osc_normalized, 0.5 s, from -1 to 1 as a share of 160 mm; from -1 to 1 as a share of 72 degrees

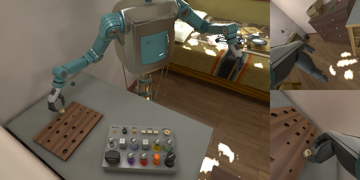R 78 -665 74, 0 -1 -100, 52 -85 0, 38, tips 15 20 125, 24 73 126, 7 73 126. L 397 423 206, 0 0 -100, -100 0 0, 96, tips 15 12 123, 21 -106 124, 4 -106 125. Base. Camera 862 -517 816, -64 32 -70, 47 88 -3

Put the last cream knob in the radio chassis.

[0.007, 0.000, -0.198, 0.000, 0.000, 0.000, 0.20, 0.000, 0.000, 0.000, 0.000, 0.000, 0.000, 0.000, 0.000, 0.000, 0.000, 0.000, 0.000, 0.000, 0.000, 0.000, -1.00, 0.000, 0.000, 0.000, 0.000, 0.000, 0.000, 0.000, 0.000, 0.000, 0.000, 0.000, 0.000]
